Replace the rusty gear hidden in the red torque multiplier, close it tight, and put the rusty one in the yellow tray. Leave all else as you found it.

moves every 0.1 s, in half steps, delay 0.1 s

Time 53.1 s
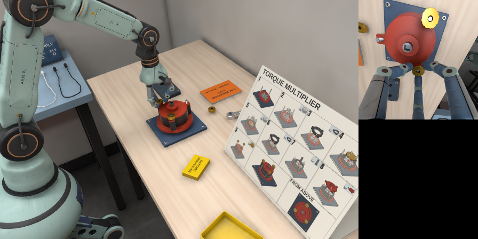C538 R455672496500600500400500498027t500478646i519510647m482511646e396560455

R500500500501620502500t500499501i502501501m498501501
R500500500501618502500t500499501
R500500500500618500500t500499501m498501500
R500500500500618500500i501501500
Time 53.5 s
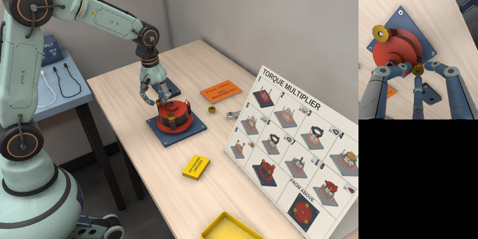C538 R455672496500600500436500577032t500476646i521512647m480512647e396560455

R500500500502618499500
R500500500502616499500t500499500
R500500500503618501500
R500500500501618502500
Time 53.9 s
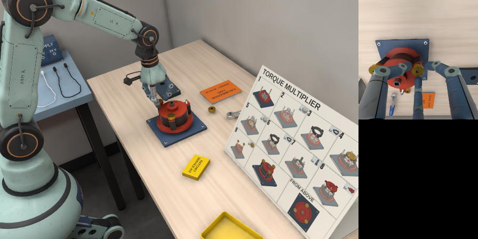C538 R455672496501600500519500598034t500475646i522513647m478513646e396560455

R500500500501620502500
R500500500502618499500
R500500500502618499500
R500500500501618502500
